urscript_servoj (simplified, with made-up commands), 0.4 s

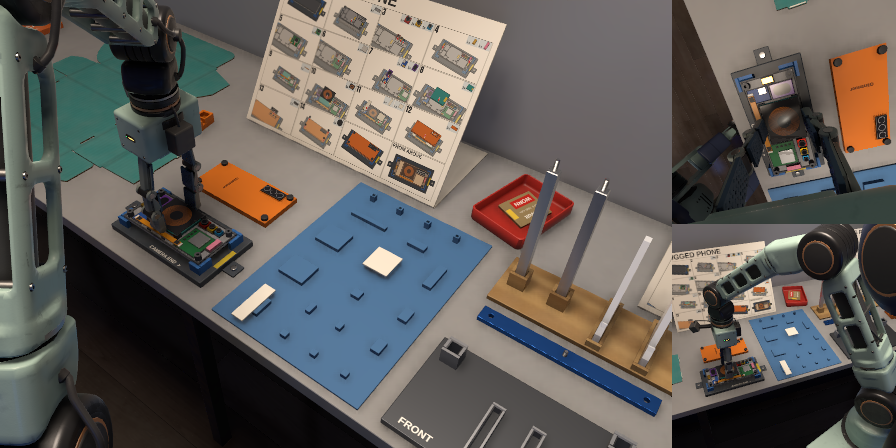R joints -19 26 2 104 2 50 126, 478 177 53, 0 4 -100, 96 -29 -1, 55. Torso joints 346. Base. Camera -87 -292 671, 68 25 -68, 36 -93 1
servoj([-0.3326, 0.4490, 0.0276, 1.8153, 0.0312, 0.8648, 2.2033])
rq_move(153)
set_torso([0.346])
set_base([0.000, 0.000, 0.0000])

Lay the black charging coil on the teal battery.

servoj([-0.3603, 0.4502, 0.0170, 1.8173, 0.0012, 0.8637, 2.2290])
rq_move(162)
set_base([0.000, 0.000, -0.0002])
